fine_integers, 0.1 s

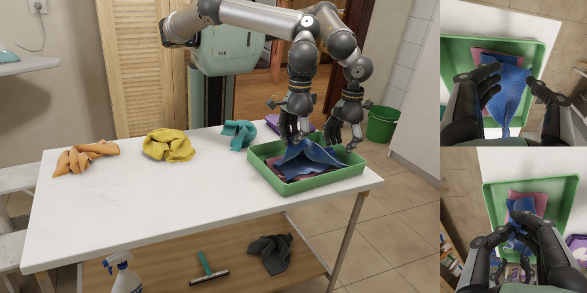R 695 -72 934, 10 -1 -99, -99 -1 -10, 4, tips 0 -7 142, 23 3 144, 0 15 147, -23 7 145. L 711 101 892, 5 -1 -100, 100 2 5, 43, tips 0 31 145, 23 -30 147, 0 -30 147, -23 -30 147. Base. Camera 1327 -592 1374, -78 36 -51, 40 92 3
69543,-7193,93357,-21880,21584,-1176,381,0,-692,14244,2303,331,14435,0,1460,14695,-2303,705,14497,71130,10100,89164,21730,22073,512,4349,0,3125,14495,2303,-2993,14681,0,-2994,14662,-2303,-2969,14663,0,0,0

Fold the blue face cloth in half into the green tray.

68693,-7278,93593,-21874,21586,-1180,0,0,-4,13931,2303,403,14439,0,559,14388,-2303,556,14463,71022,10191,89392,21728,22073,512,4462,0,3188,14494,2303,-2926,14673,0,-3013,14659,-2303,-3027,14660,0,-13,0
